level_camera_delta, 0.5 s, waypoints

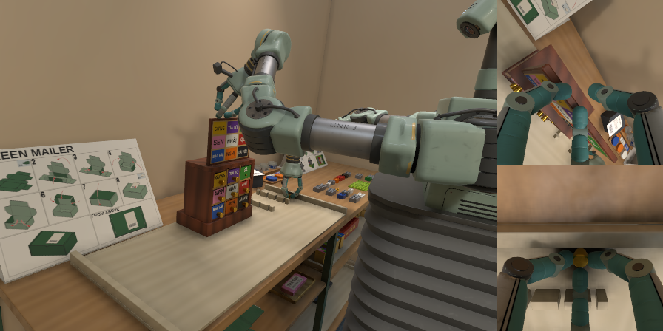R 212 429 1259, 0 100 0, 40 0 -92, 13, tips 0 -16 145, 13 9 145, -10 6 144. L -72 70 913, -53 76 38, -61 -65 45, 22, tips 0 19 147, 17 -10 147, -16 -10 146. Base. Camera 456, 2 24 97, 100 -9 0

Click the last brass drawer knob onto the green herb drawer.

R516500485500500500487t500506497i493493496m504498497 L499509501499500499516t500500500i506490504m493488504 B500500500
